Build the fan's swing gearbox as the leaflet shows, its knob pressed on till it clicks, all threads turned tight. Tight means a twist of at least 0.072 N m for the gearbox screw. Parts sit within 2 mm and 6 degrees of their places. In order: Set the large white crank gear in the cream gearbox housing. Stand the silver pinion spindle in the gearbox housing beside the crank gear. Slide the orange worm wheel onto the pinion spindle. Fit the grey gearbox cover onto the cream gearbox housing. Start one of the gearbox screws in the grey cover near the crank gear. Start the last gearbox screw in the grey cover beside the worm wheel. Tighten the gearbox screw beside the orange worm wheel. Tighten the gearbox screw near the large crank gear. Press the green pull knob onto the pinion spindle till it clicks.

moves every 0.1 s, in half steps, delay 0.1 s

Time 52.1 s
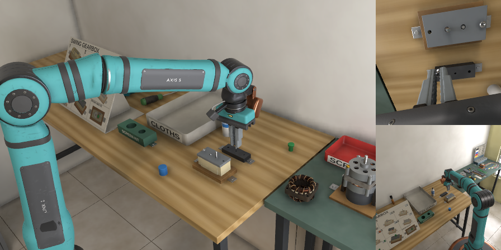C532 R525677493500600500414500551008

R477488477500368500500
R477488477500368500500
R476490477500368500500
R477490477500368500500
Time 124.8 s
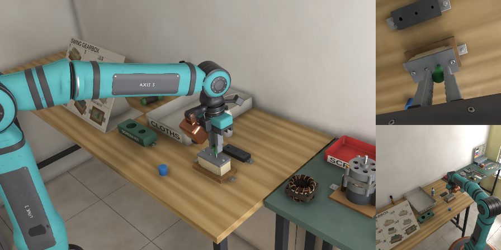C532 R509674487500600500562500422019

hold
hold
R497512500
R497522500
R497532500
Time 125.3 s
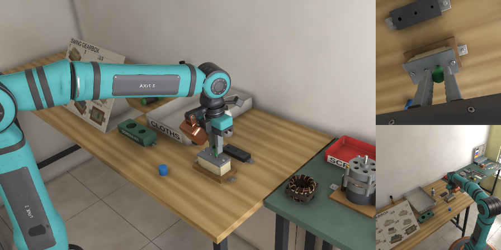C532 R509675487500600500562500422019

R498540499
R498542499
hold
hold
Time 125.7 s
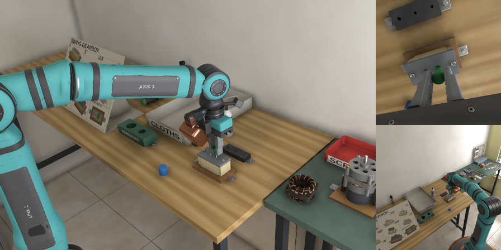C532 R509677487501600501562500422020

R497532500
hold
hold
R498516499
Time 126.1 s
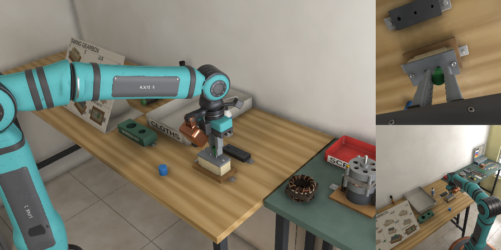C532 R509677487501600501562500422019

R498502499
R498494499
R498488499
hold
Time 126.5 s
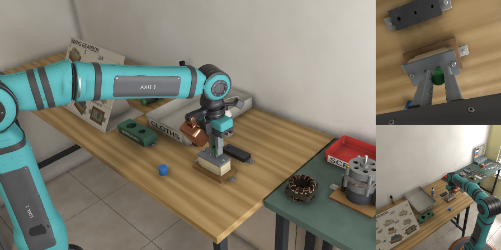C532 R510677487500600500562500422019

hold
R498500499
R498508499
hold
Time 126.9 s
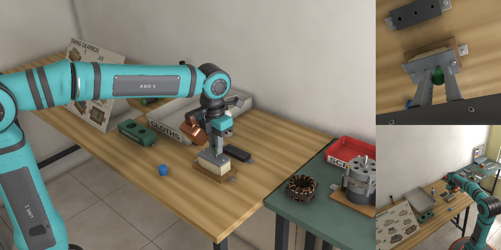C532 R509676487500600500562500422019

hold
hold
R498500499500500500515
hold
